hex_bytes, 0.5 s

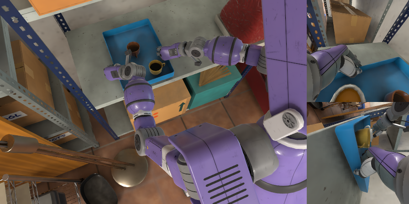R 40 915 629, -26 71 66, -93 1 -37, 0, tips 16 40 124, 21 52 125, 6 52 125, -12 53 122. L -206 908 541, -8 74 67, 96 -13 26, 0, tips 15 -38 123, 22 -50 124, 4 -51 124, -13 -50 121. Camera 1702, -1 93 36, 100 1 0

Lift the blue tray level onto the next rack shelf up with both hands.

8167EC93F800800800FFB8008008008008008008008008008008008007E37D093A800800800FFF7FE7F17FE8008008008008008007FB80E7F4
